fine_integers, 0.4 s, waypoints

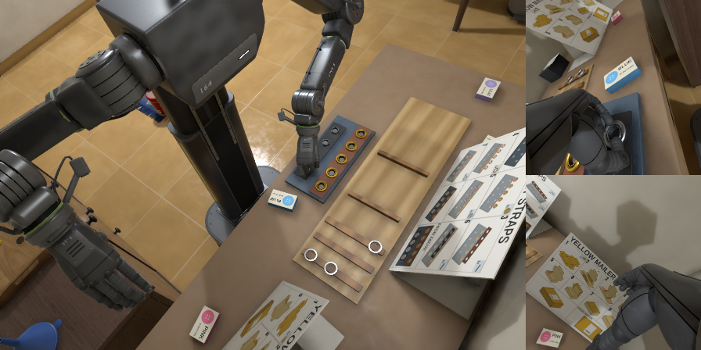R 328 -411 1196, 0 0 -100, 100 0 0, 81, tips 13 -10 103, 18 89 104, 3 90 105, -11 90 102, -24 88 86. L 252 67 800, 0 -1 -100, -57 82 -1, 10, tips 14 -23 89, 15 -55 89, 5 -37 63, -8 -34 56, -18 -33 50. Base. Camera 653 -322 1690, -46 28 -84, 72 67 -17
32762,-41071,119555,-22201,-22207,-16,8060,1254,-1035,10329,1775,8898,10427,330,8962,10528,-1055,8990,10218,-2367,8784,8576,25222,6705,80032,-9346,29985,-88,974,1394,-2329,8855,1482,-5471,8933,504,-3655,6256,-836,-3370,5562,-1795,-3306,5023,0,0,0

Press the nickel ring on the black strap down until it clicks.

32819,-41074,119566,-22199,-22206,0,8060,1252,-1034,10329,1776,8898,10428,330,8961,10529,-1056,8989,10218,-2367,8783,8577,25130,6840,78806,-9358,29989,14,1419,1476,-2319,9076,1437,-5629,9143,468,-3664,6218,-843,-3409,5576,-1787,-3308,4970,1,-4,-2
